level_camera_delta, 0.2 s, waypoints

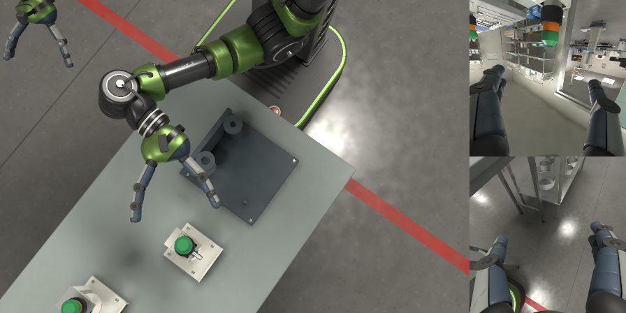R -477 1306 528, -12 61 -78, -99 -2 14, 126, tips 0 -75 146, 12 74 147, -12 74 147. L -109 1044 129, 17 15 -98, 99 0 17, 126, tips 0 75 145, 12 -74 147, -12 -74 146. Base. Camera 1309, 0 98 21, 100 0 0

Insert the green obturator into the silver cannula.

done
